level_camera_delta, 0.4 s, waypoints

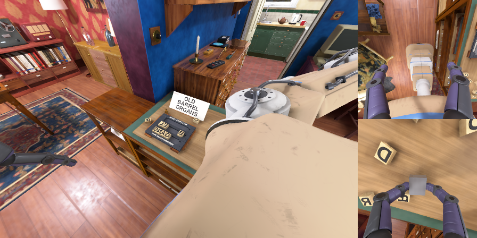R 426 551 426, 0 100 1, -98 0 20, 31, tips 0 -24 146, 0 24 146. L -298 273 64, 0 100 0, 53 0 85, 126, tips 0 75 146, 0 -74 147. Base. Head -58 45. Camera 612, 0 71 70, 100 0 0

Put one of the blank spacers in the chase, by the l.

R429474520500481500485t500513496i500480493 L500500500 B500500500
